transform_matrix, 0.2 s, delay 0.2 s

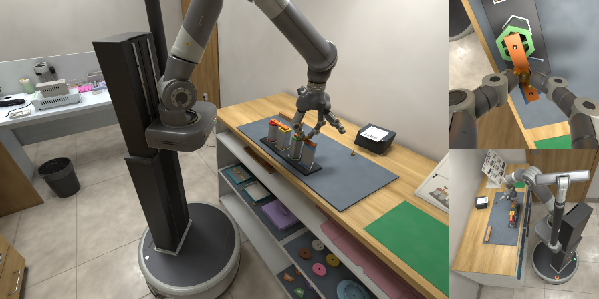R 534 84 153, 2 0 -100, 92 39 2, 12, tips 0 -19 176, 30 125 157, 0 16 178, -30 125 157. Base. Camera 406 -704 605, -20 79 -58, 97 23 -2
matrix: -0.387 0.922 0.018 0.534 0.922 0.387 0.004 0.084 -0.004 0.018 -1.000 0.153; gripper: 0.012; thumb: 0.000 -0.019 0.176; index: 0.030 0.125 0.157; middle: 0.000 0.016 0.178; ring: -0.030 0.125 0.157
base: 0.000 0.000 0.000

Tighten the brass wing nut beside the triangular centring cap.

matrix: 0.447 0.894 0.014 0.534 0.894 -0.447 -0.016 0.083 -0.008 0.020 -1.000 0.153; gripper: 0.008; thumb: 0.000 -0.017 0.175; middle: 0.000 0.015 0.178
